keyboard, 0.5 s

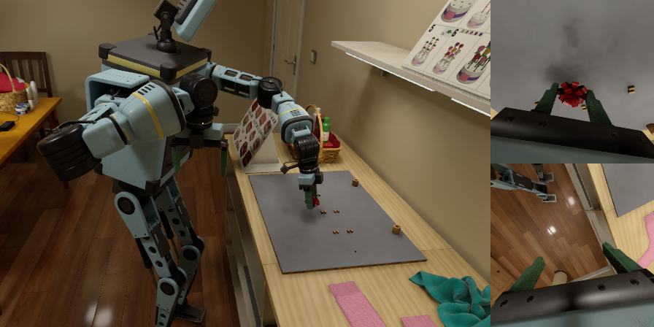R -102 436 845, 0 100 0, 99 0 -10, 110. L 261 695 1119, 19 98 -8, 41 0 91, 51. Base. Camera 1576, 1 44 90, 100 -3 0

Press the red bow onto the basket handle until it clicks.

L> d18 r61 w118 q7 x6
